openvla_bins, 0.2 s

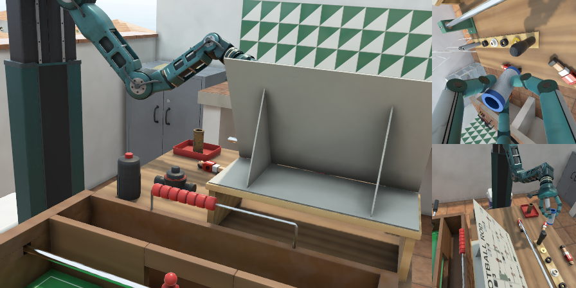R 153 -119 1273, 58 81 7, -32 15 94, 29, tips 0 -23 151, 18 10 151, -22 12 152. Camera 480, 6 -95 -31

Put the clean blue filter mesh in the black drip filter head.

97 132 105 128 141 133 25 128 128 128 128 128 128 128 127 127
